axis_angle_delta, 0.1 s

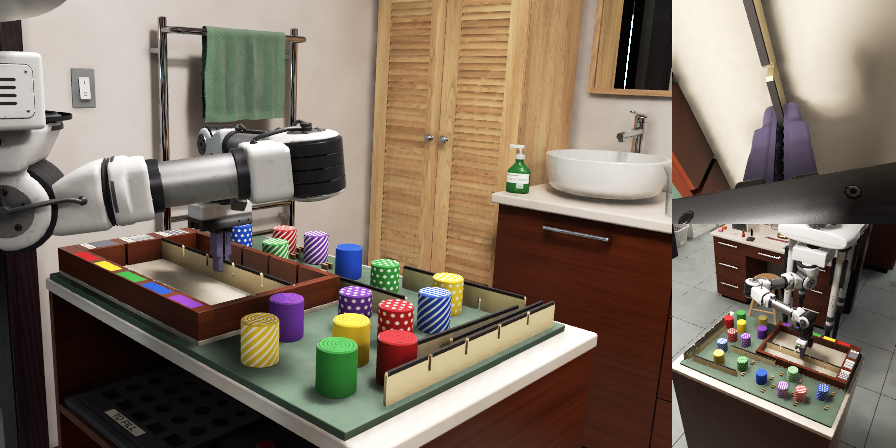R 657 171 54, 0 -1 -100, -100 0 0, 3. Base. Camera -63 -834 405, 70 69 -22, 71 -71 3

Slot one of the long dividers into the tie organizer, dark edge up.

rotation: -0.94 -0.13 0.32 0.1; gripper: 2.2
base: 0.0 0.0 0.0
